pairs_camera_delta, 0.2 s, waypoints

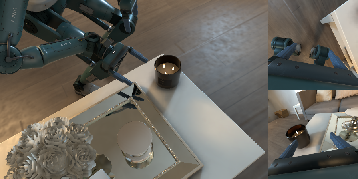R 11 -70 794, 84 53 -6, -50 74 -44, 110. L -10 -304 933, 10 56 82, -26 81 -52, 110. Camera 1161, -10 -56 -82

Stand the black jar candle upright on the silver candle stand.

R: position x=+27 y=-18 z=+29 rotation rx=-0.4 ry=-4.0 rz=-5.4 | L: position x=+0 y=+0 z=+0
